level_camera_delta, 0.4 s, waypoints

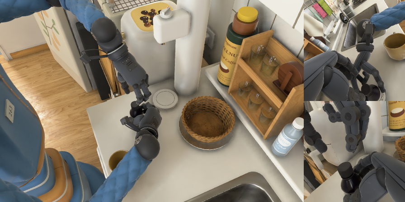R -87 744 516, -56 63 55, 70 -1 72, 40, tips 18 17 123, 26 73 125, 6 74 124, -14 43 56. L -89 638 520, 0 100 0, -76 0 65, 42, tips 17 -18 124, 26 -76 125, 6 -76 125, -13 -41 67. Camera 1673, -4 79 61, 100 5 0

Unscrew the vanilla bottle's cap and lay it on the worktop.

R500501500500500500485t502531491i499483496m500486496r500500500 L500540500500500500501t500500500i500500500m500500500r500500500
